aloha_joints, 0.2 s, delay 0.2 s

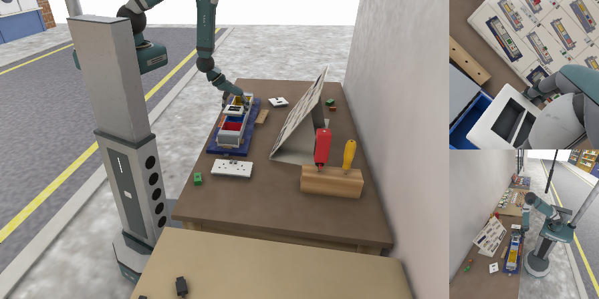R joints 69 50 135 -43 3, 224 -372 116, 3 0 -100, 33 -94 1, 83, tips 16 -2 125, 23 97 127, 6 94 125. Torso joints 865. Base. Camera -824 -997 688, 70 46 -54, 53 -85 -3
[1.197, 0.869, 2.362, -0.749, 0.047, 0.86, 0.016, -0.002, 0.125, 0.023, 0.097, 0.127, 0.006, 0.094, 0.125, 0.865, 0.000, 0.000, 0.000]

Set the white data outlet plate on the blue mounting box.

[1.153, 0.945, 2.324, -0.787, 0.069, 0.70, 0.015, 0.010, 0.126, 0.023, 0.095, 0.128, 0.007, 0.085, 0.125, 0.865, 0.000, 0.000, 0.000]
